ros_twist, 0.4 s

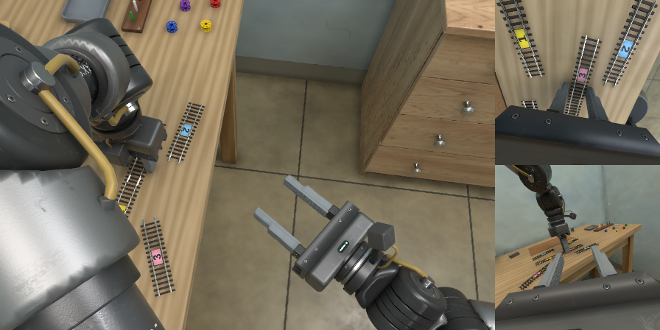R 438 350 874, 50 87 0, 87 -50 0, 54. L 489 586 792, 0 0 -100, -6 -100 0, 33. Camera 215 351 1445, 42 8 -90, 21 -98 1

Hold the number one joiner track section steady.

right_twist: {linear: {x: 0.000, y: 0.000, z: 0.000}, angular: {x: 0.00, y: 0.00, z: 0.00}}
right_gripper: {position: 0.054}
left_twist: {linear: {x: -0.002, y: -0.001, z: 0.015}, angular: {x: 0.00, y: 0.00, z: 0.00}}
left_gripper: {position: 0.016}
